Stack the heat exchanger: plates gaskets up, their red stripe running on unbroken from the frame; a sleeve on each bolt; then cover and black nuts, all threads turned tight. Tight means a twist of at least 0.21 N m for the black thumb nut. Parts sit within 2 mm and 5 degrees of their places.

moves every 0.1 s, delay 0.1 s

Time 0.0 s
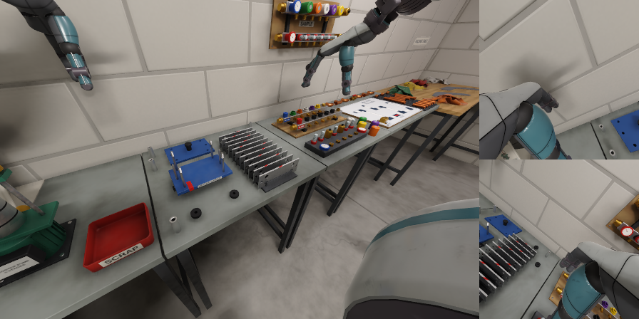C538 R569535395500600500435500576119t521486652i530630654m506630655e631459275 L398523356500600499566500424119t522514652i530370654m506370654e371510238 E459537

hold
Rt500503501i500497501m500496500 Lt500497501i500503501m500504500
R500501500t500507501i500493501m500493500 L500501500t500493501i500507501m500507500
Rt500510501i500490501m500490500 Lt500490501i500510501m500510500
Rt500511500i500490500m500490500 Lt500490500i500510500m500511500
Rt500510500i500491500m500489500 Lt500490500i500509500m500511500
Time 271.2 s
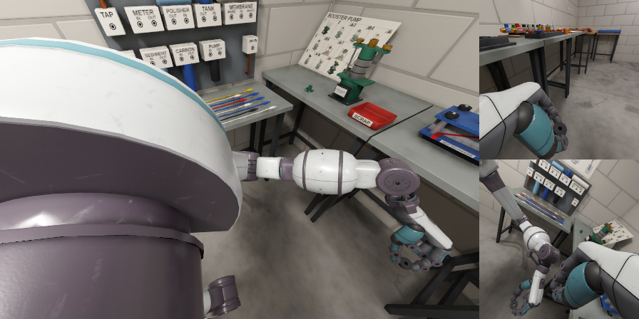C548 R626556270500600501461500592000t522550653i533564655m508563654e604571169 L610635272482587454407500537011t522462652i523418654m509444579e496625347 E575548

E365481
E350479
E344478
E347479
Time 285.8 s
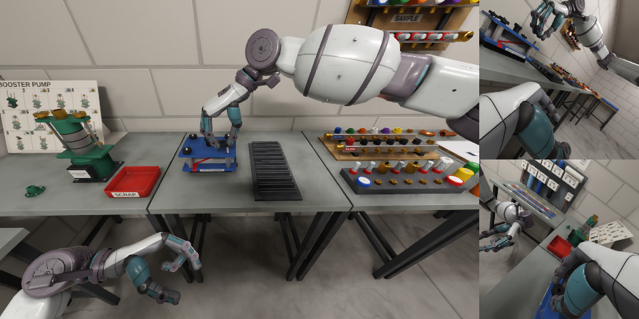C538 R483564356499600500401499488021t521536653i534576655m509578654e607525310 L464611278582536456448514415029t522476653i522408654m509446593e378639178 E499537

R504492507500497500500
R500498502500499500500
hold
hold
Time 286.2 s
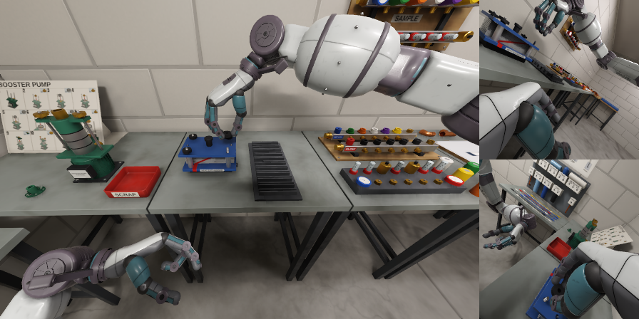C538 R485560359499600500401500483021t521536653i534576655m509578654e606525311 L464611278582536456448514415029t522476653i522408654m509446593e378639178 E499537

R501509500
R501518500499500499500
R501522500e500506501
R500520500
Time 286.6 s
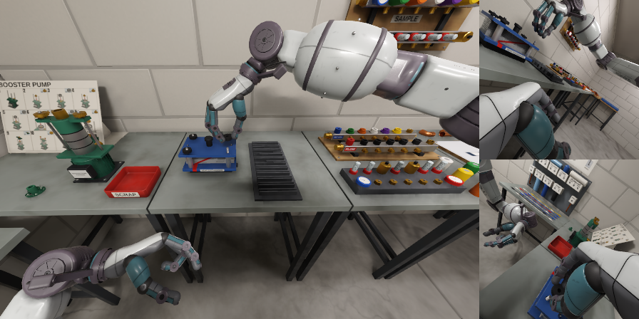C538 R486565359501600500401500483021t521536653i534576655m509578654e606527311 L464611278582536456448514415029t522476653i522408654m509446593e378639178 E499537

R500514500
R500511500
R500511500
R500513500499503500500i498492498
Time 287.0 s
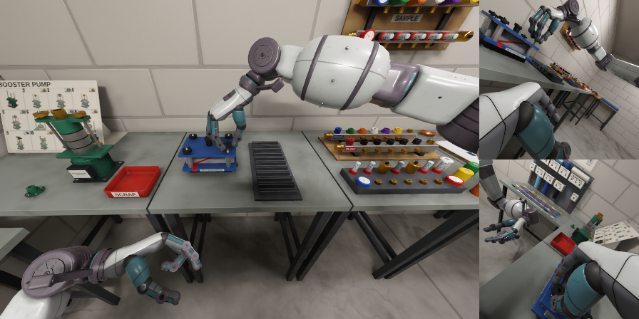C538 R486571359500600500401500483021t521536653i535576655m509578654e606530311 L464611278582536456448514415029t522476653i522408654m509446593e378639178 E499537

R500509500499517500500
R500502500500531500500e520482486 L500500500
R501501500501532501500
R501501500501518501500
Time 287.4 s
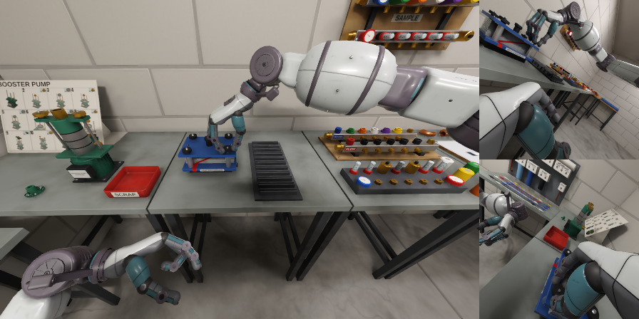C538 R485573359500600499401501513020t521536653i534575655m509578654e612525307 L464611278582536456448514415029t522476653i522408654m509446593e378639178 E499537

Rt504511497m500495498
R501501501500501500500
R501501500
hold
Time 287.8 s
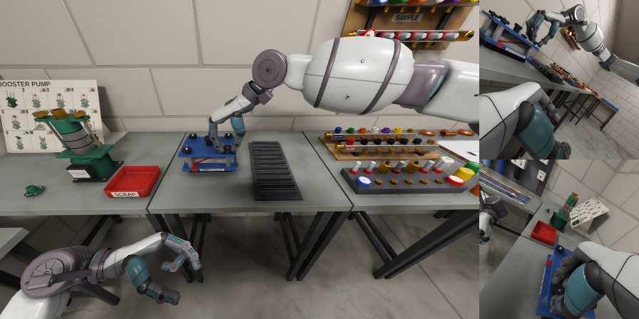C538 R485573359499600499403500523020t521536653i534576655m509578654e613524306 L464611277582536456448514415029t522476653i522408654m509446593e378639178 E499537

Rt502507499i499495498m500497499
R502502501501500501500t500501500i500499500m500499500
R498502499502498501500t500499500i500501500m500501500
R489502491501491501500e493504505
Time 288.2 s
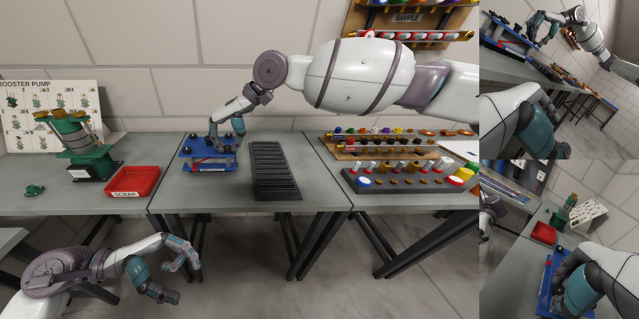C538 R486573359498600500403498523022t521535653i534577655m509579654e614524306 L464611278582536456448514415029t522476653i522408654m509446593e378639178 E499537

R479502487500484501500t500499500i500501500m500501500e484506511
R473500490500482501500i500502500m500502500e475508516
R472500499500482500500t500503499i500504500m500504500e471511518
R477500511500482500500t497501498i500510499m500508500e468510518
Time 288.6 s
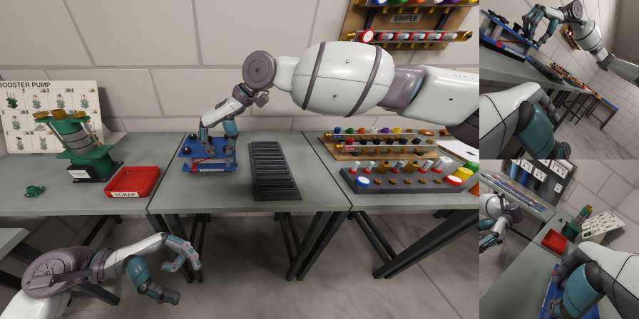C537 R476574355498600500400498498030t526529654i534579655m509581654e605528312 L464611278582536456448514415029t522476653i522408654m509446593e377639179 E499537

R488500519500482500500t494494499i500513500m500510501
R504500519500482501500t492485500i499513500m500511501
R515502513500485501500t493478500i499512500m500511500
R521502505500492500500t496475501
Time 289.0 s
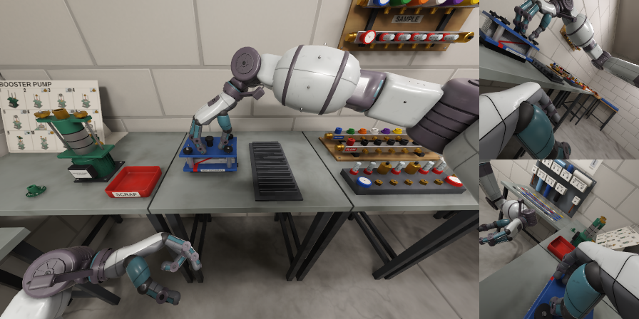C538 R474574361497600500403497476041t520531652i534593655m509593655e598532316 L464612278582535456448514415029t522476653i522408654m509446593e378639178 E499537

R520500495t500478500
R513498486t502494500e516496492
R503499481t503506501
R493500480t503510501
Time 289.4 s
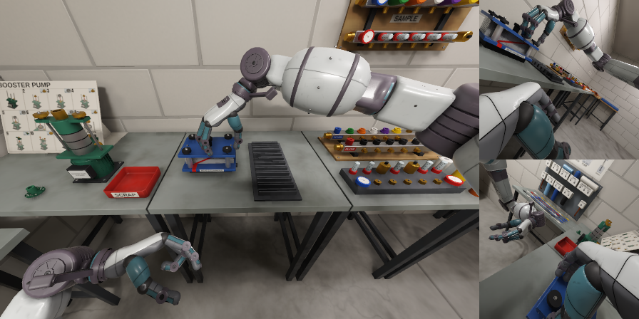C538 R481574356497600500404498472069t519509653i533598655m509598654e603533314 L464612278582536456448514415029t522476653i522408654m509446593e378639178 E499537

R486501484
R480500491t501508500
R476500500t499510500e483497508
R478500512t496512500e480497509
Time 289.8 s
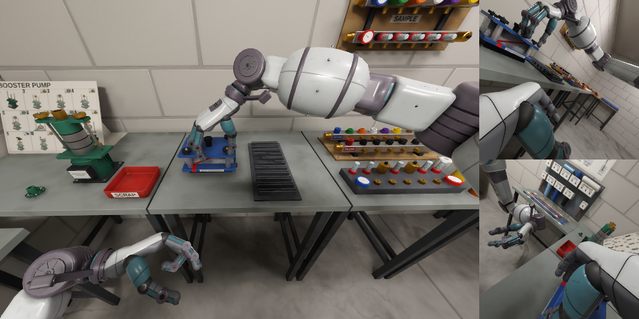C538 R475575352498600500404498472067t527511653i533598655m509598654e600533315 L464611278582536456448514415029t522476653i522408654m509446593e377639178 E499537

R488500522t493509499e482500508
R502500525t490504499e491503504
R514501520t492499500e501504500
R521500509t496496500e512503495
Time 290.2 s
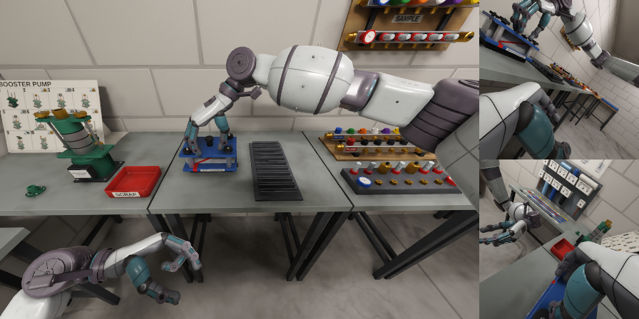C538 R473574360498600499404498472053t519526652i533599655m509598654e595532317 L464611278582536456448514415029t522476653i522408654m509446593e378639178 E499537

R521500499t499494501e518502492
R517499489t502493501e519500491
R510500482t506493501e516498492
R500500479t509496501
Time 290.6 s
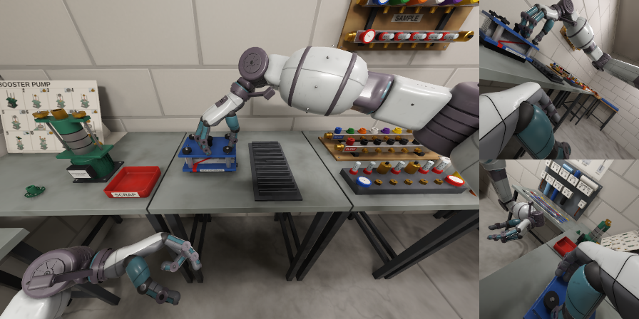C538 R480574358497600500404498471061t513517653i533599655m509598654e600533315 L464611278582536456449514415029t522476653i522408654m509446593e378639178 E499537

R490500481t510501500
R481499487t508505500
R476499496t505509500
R477500508t500511500
